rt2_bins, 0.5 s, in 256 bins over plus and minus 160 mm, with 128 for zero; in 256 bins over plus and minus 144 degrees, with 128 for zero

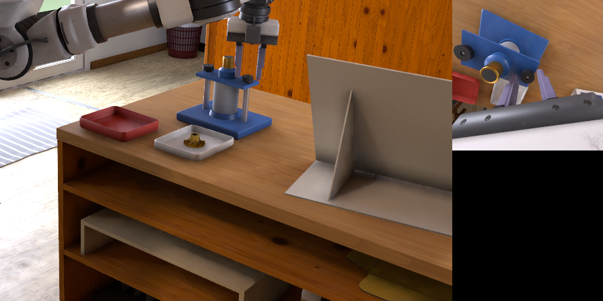R 776 94 137, -1 0 -100, 89 -46 -1, 35. Base. Camera -37 -1320 608, 44 81 -38, 89 -45 7

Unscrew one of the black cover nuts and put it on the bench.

0 128 128 123 128 128 128 226 128 128 128
